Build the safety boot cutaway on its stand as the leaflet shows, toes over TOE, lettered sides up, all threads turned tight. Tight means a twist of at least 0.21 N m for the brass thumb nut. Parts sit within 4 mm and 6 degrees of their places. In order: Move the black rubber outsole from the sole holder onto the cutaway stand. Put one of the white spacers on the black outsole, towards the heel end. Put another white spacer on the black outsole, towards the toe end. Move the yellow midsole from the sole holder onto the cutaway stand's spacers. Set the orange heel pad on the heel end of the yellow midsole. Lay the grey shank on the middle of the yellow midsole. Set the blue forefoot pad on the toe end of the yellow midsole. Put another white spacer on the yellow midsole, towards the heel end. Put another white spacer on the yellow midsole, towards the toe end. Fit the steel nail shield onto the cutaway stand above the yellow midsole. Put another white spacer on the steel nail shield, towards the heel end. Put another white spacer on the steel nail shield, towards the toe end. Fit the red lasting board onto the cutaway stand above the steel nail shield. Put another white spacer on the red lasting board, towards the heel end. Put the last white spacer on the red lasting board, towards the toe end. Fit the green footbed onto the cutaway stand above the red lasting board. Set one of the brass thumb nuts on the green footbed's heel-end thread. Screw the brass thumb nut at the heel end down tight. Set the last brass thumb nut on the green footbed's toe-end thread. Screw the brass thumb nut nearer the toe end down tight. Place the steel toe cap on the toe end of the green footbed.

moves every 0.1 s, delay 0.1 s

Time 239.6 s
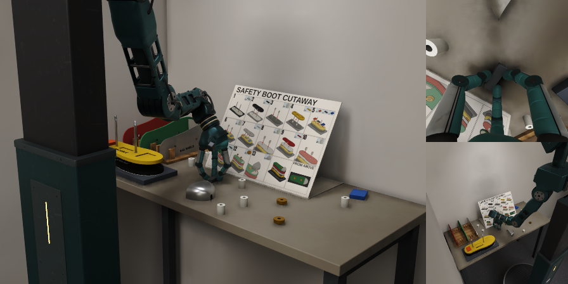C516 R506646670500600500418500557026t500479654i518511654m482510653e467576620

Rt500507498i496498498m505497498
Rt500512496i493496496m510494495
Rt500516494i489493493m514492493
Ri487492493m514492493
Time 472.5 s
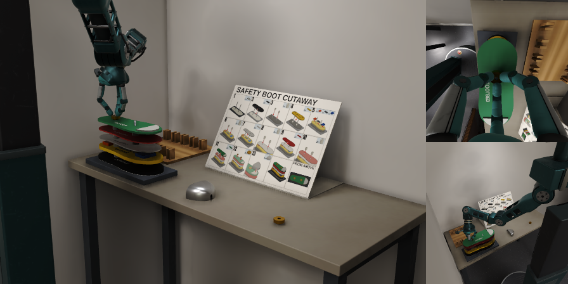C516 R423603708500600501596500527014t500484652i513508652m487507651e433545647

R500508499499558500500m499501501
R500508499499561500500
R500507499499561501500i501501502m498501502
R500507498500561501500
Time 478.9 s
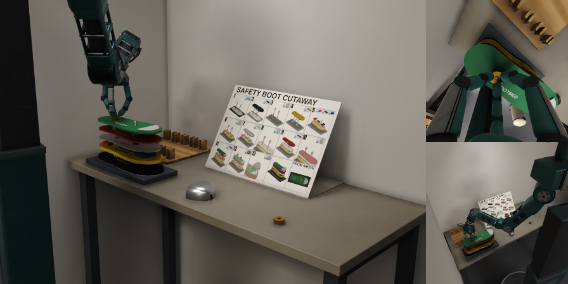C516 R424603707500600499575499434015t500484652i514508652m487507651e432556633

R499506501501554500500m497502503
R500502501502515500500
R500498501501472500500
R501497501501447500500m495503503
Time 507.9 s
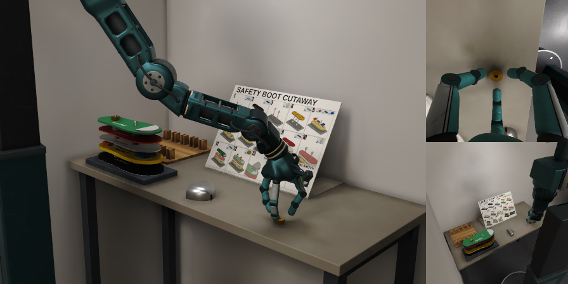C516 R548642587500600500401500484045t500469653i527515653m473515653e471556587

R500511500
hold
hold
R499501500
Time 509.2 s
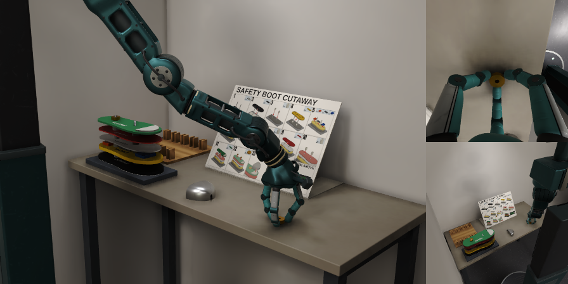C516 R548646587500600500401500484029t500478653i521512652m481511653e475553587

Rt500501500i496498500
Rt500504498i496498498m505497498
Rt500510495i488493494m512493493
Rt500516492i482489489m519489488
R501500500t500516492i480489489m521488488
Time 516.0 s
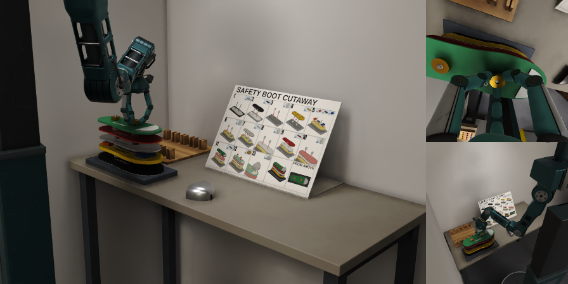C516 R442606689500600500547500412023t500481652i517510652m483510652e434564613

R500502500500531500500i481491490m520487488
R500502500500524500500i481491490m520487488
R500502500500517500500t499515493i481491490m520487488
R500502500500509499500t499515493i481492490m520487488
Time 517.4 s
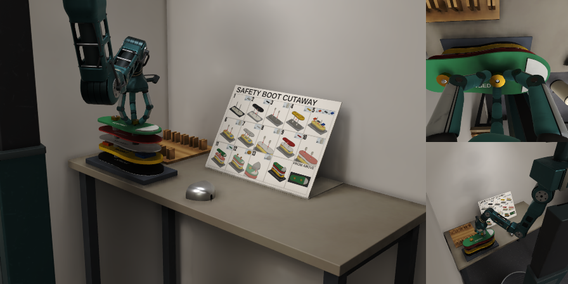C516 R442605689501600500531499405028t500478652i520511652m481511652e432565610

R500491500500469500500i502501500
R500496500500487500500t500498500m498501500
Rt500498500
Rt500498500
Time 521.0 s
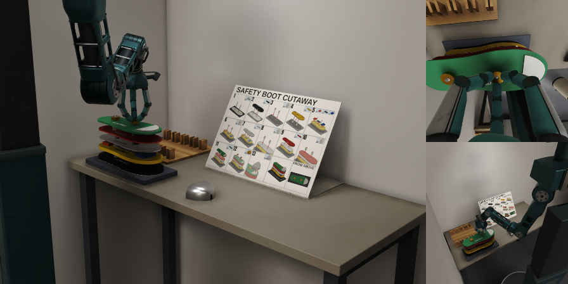C516 R442603689500600499526499404016t500484653i515508653m487508652e432565611

R501497502501440500500
R501499501500439500500m499500500
R501500501500443501500
R500504501500463501500
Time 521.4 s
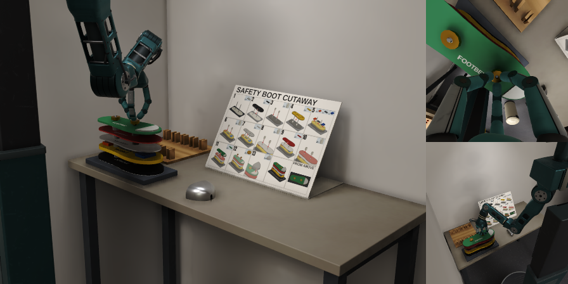C516 R442602689501600500589499455015t500484653i513508653m487508652e437562619

R500509501500489500500
R500508499500521500500
R500507500500546500500
R500506500500559500500m499500502
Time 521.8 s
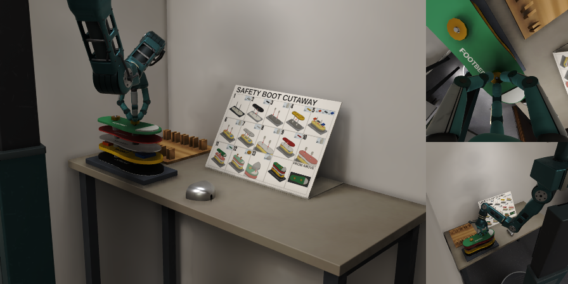C516 R442603689500600500590500457015t500484653i514508653m487507651e438560622

R500506500500562500500
R500506500500563500500
R500505501501555500500m498501503
R500501501501515500500i501500500
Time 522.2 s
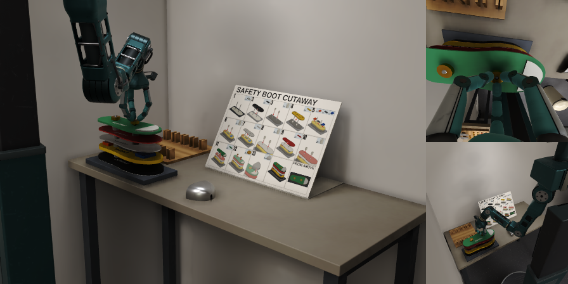C516 R442603689500600499528499404014t500484653i514508652m488507651e433564612

R500497500501471500500m497502503
R501496501500446499500
R501497502501440500500
R500498501501439500500i499500500m500500499
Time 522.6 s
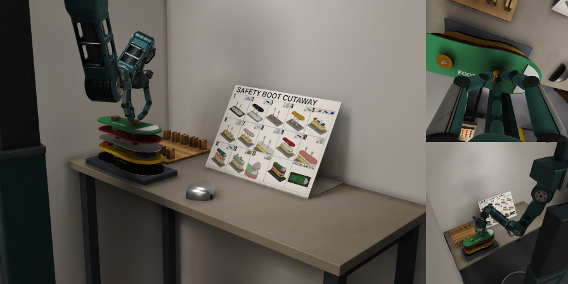C516 R442602689500600499554499416016t500484653i514508653m486508654e434564614

R500500500501443500500
R500505500500463500500m501499499
R500509501499489501500
R500508500499521500500
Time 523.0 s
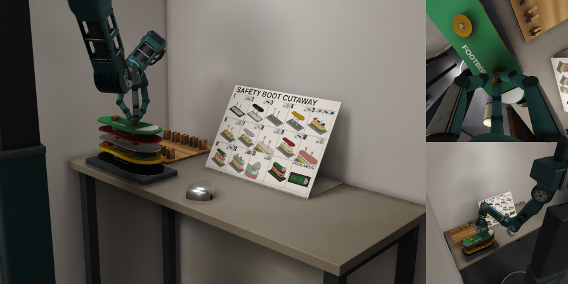C516 R442602689501600501596500474016t500484653i514508653m486508653e438560623

R500507499500546500500
R499507499500559500500m502499499
R499507499500562501500
R499507499500562501500i502501502
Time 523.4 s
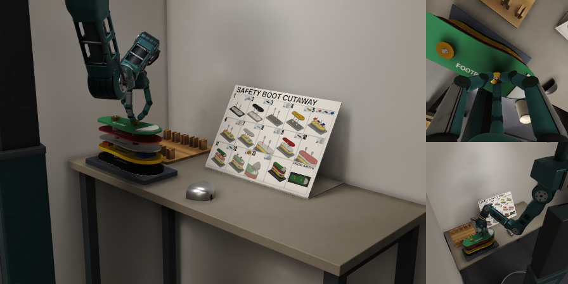C516 R442603689501600500565499424016t500484653i513507651m485509653e436563617

R499506500500555501500m502499499
R498501500500515500500
R498497500500471500500m503498499
R500497500500446500500m501499500
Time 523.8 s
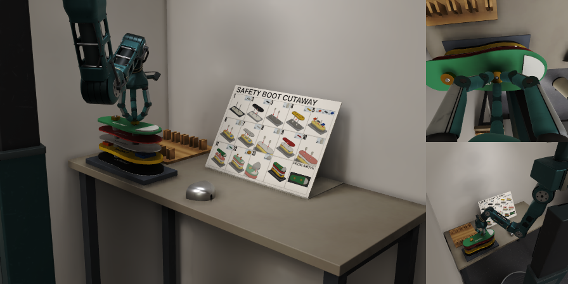C516 R442603689501600499526499404015t500484653i514508652m486508652e432565611

R501497501501440501500
R501498501500439501500i499500500
R501500501500443501500i499499499m499500500
R500505501500463500500
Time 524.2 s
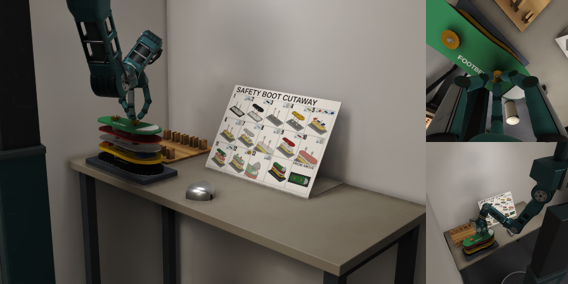C516 R442602689501600500589499455015t500484653i515508653m487508652e437562619

R500509500500489500500
R500508500500521500500
R500507500500546500500
R500506500500559500500m499501502
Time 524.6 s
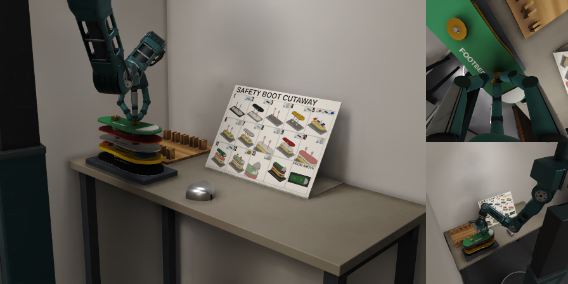C516 R442603689500600500594500465015t500484653i514508652m487508651e438560622

R500506500500562500500
R500506500501563500500
R500506500501559500500m498501503
R500506501501538500500
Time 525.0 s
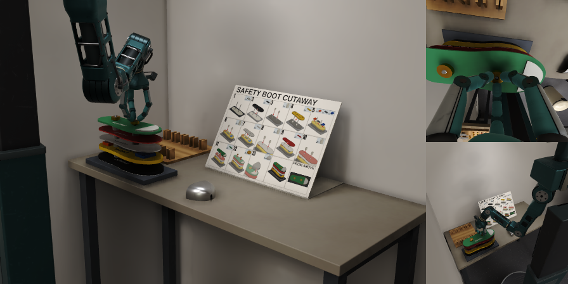C516 R442603689500600499528500404014t500484653i514508652m488507651e433564612

R500506501501516499500m497502503
hold
Rt500501499m496502503
R501505501500497500500m495503504
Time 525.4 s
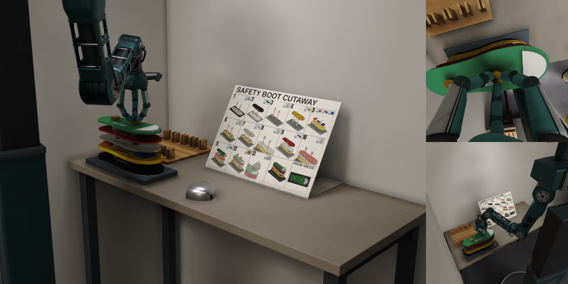C516 R442603689500600500505500400014t500484653i514508653m488507651e431565610

R501501501500478500500
R501497501500456499500
R501497501500442499500t500499501m494504504
R501498500500439500500m495503502
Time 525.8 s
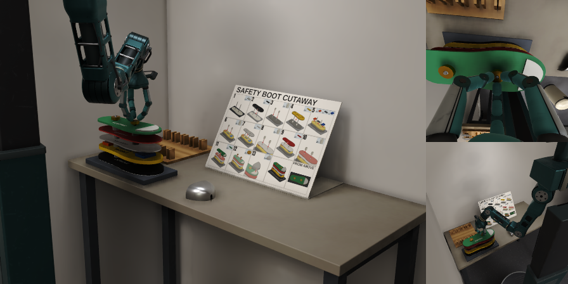C516 R442602689501600499544499410016t500485652i514508653m485508654e433565612

R500498500500439501500m501500499
R500500500500443501500m503498497
R500505501501463501500
R501509501500489500500
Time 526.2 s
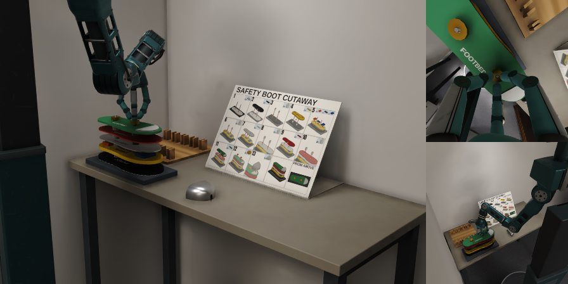C516 R442602689500600500593499463017t500484653i514508653m484509654e438561622

R501508500500521500500
R500507499499546500500
R499507498499559500500m502499500
R499507499499562500500i502501502m503499500
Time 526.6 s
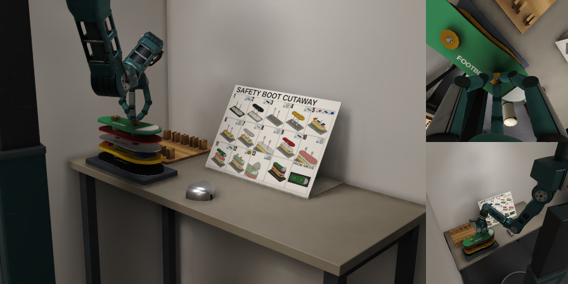C516 R442603689501600500580500440016t500484653i513507651m485509653e437562620

R499507499500563500500
R499506499501555500500m503498499
R499501499501515500500
R499497500500471501500i502501503
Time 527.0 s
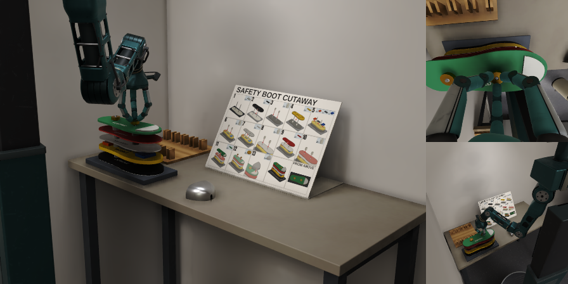C516 R442603689501600500516500401016t500484653i513508652m486508653e432565611

R500497501500446501500m501500500
R501498502501440500500i501501501m499500500
R501499501501439500500i499499499
R500499500500443500500
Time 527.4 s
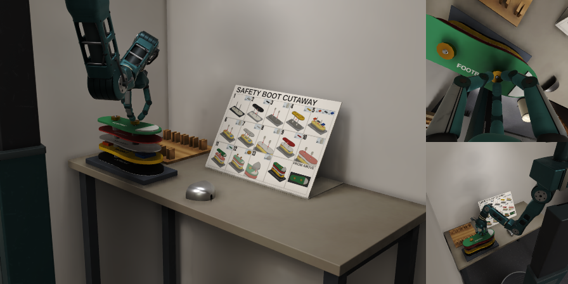C516 R442602689501600500578499437016t500484653i515509654m487507652e435563616

R500504500500463501500
R500509500500489501500i500500499
R501508500499521500500
R501507500499546499500
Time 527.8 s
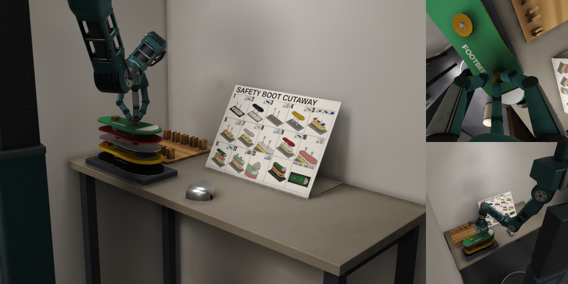C516 R442603689500600500597500475015t500484653i514508653m487508651e439560623

R500507500500559500500m499501502
R500507500501562500500
R500507500501563500500i499500500
R500505501501555500500t500501499m497501503
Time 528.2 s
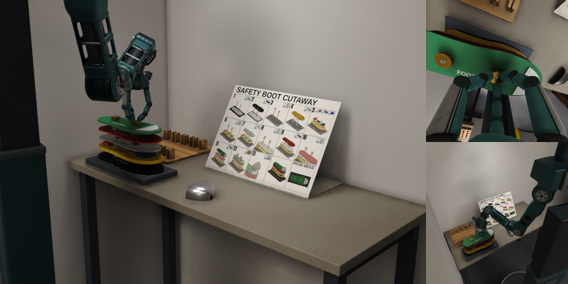C516 R442603689500600500548500412015t500484653i514508652m488507651e434564614

R500501501500515500500
R500497500500471499500
R501496501500446499500m496503503
R501497501501440500500
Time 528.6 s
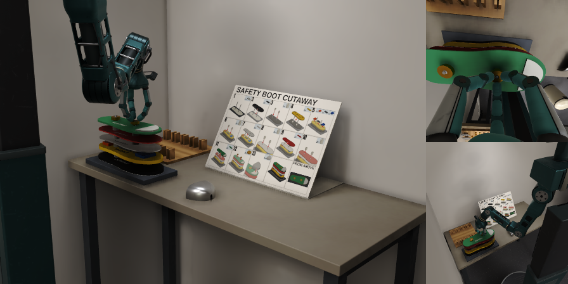C516 R442603689500600499535499406015t500485652i515508653m487507652e433565612

R501498501501439501500t500499501m500500499
R500500500500443501500
R500505501500463500500m501499499
R500509501500489500500
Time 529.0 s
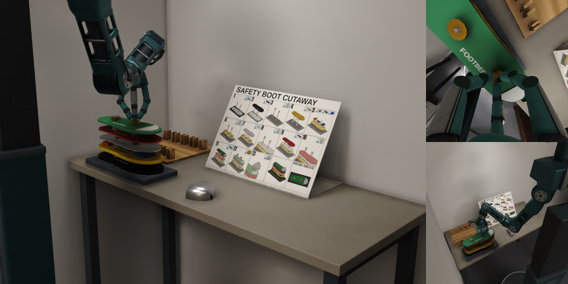C516 R442602689500600500593500463016t500484653i514508652m486508653e438561622

R500508500500521500500
R500508500500546500500
R500508500500559500500
R500508500500562500500
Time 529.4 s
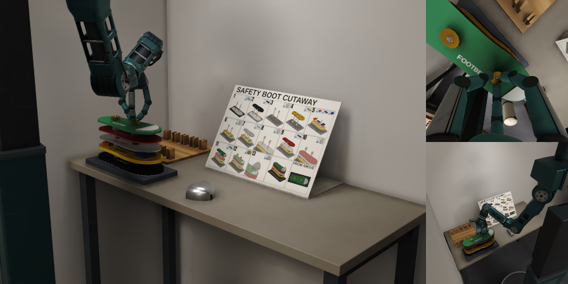C516 R442603689501600500580500440015t500484653i513508652m486508652e437562620

R500508500500563500500i501501501
R500507500501555500500
R500502500501515500500m500500501
R500498500500471500500
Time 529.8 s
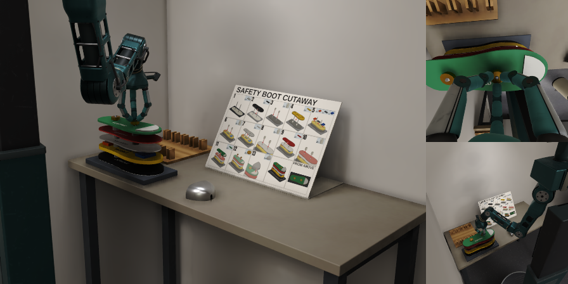C516 R442603689500600500516500401015t500484653i513508652m487508652e432565611

R501497501500446500500i502501502
R501497502501440500500i501501501
R501498501501439500500
R500500500500443500500i499499499
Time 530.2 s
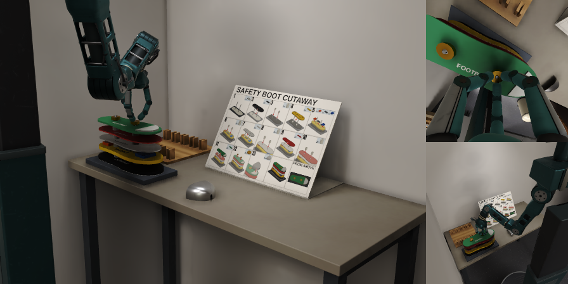C516 R442602689501600499570499429016t500484653i515509653m486508653e435563616

R500505500500463501500
R500509501500489501500
R501508500500521500500
R500508500500546500500
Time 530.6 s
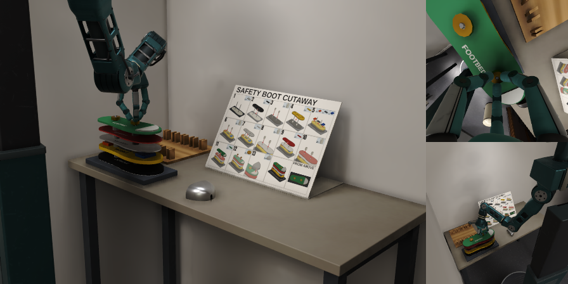C516 R442603689500600501596500472016t500484653i514508652m486508652e439560624

R500508500500559500500
R500508500500562500500
R500508500500563500500
R500507500501555500500i501501501
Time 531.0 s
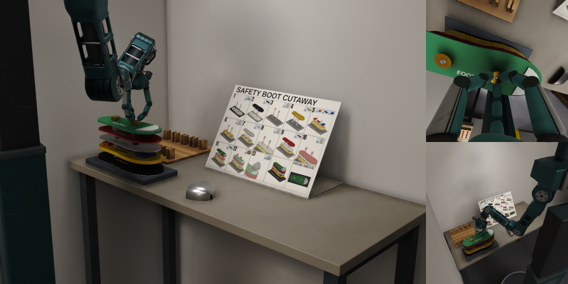C516 R442603689501600500548499412015t500484653i513508652m486508652e434564614

R500502500501515500500
R500498500500471500500i501501502
R500497501500446500500m499501502
R501497502501440500500m500500501
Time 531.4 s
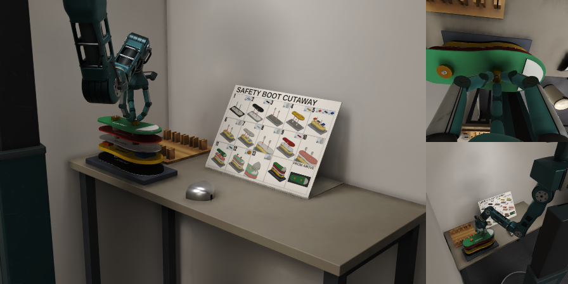C516 R442603689501600499545499411016t500484653i514508653m486508653e433565612

R501498501501439501500i499500500m500500499
R500500500500443501500i499500499m500500499
R500505500500463500500
R500509501500489500500
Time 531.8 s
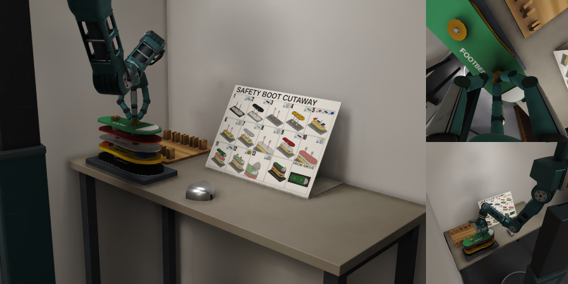C516 R442602689500600500596500471016t500484653i514508653m486508652e438561622

R500508500500521500500
R500508499499546500500
R500508499499559500500
R500508499500562500500
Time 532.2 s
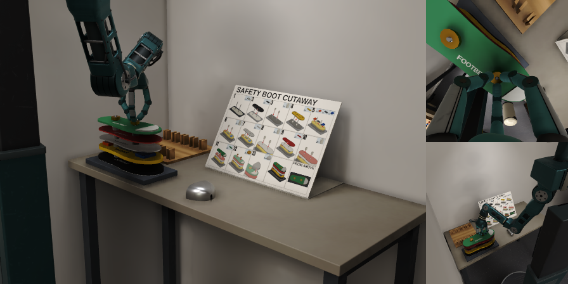C516 R442603689501600500586500448015t500484653i513508652m486508652e437562620

R500508499500563500500
R500508499501559501500
R499507500501539500500m500500502
R499507500i501501502
